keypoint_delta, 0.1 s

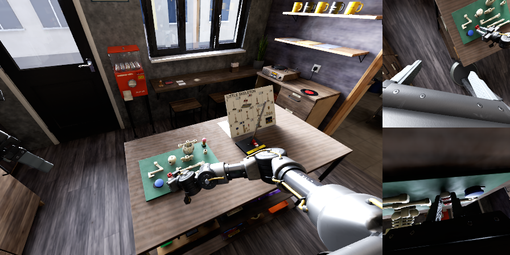R -96 701 441, -45 71 55, -78 -1 -63, 22. L -394 290 229, 7 96 25, 97 0 -26, 110. Base. Camera 732, 0 63 78, 100 0 0

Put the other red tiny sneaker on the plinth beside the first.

R501480500483500487517501514 L500500500 B500500500
